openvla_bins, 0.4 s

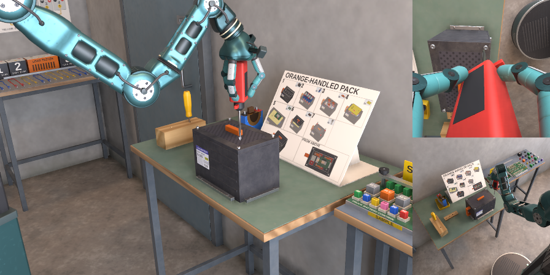R 89 -118 1187, 6 93 36, -99 9 -6, 42, tips 0 -27 151, 25 15 151, -28 16 152. Base. Camera 630, -7 -93 -35

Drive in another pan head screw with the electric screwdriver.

177 113 158 129 141 132 46 128 128 128 128 128 128 128 128 128 128 128 128
